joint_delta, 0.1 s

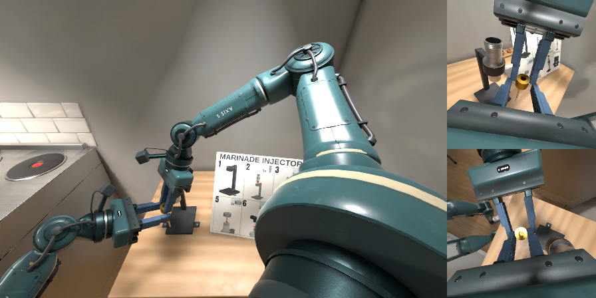R joints -44 128 31 117 -54 42 -43, 414 -200 982, 8 41 -91, 98 -21 -1, 24. L joints 47 5 -55 82 -87 59 -55, 417 -186 960, -20 -90 -38, -98 22 0, 39. Torso joints 403. Base. Head -49 32. Camera 88 -68 1354, 56 -64 -52, -75 -66 0

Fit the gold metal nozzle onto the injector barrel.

R500500500500500500500476 L500496498496498497499500 B500500500
